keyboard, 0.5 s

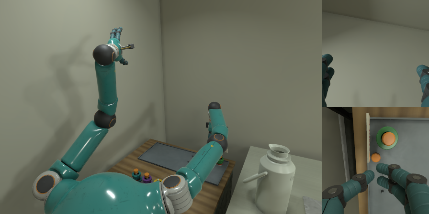R 295 630 1088, 0 100 0, -47 0 -88, 2, tips 0 -10 145, 12 9 147, -12 9 146. L -178 26 935, 9 -8 99, 13 99 7, 126, tips 0 75 145, 12 -74 147, -12 -74 147. Base. Camera 756, -2 33 94, 100 5 0

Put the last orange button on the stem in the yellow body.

R> a2 f66 w1 e1
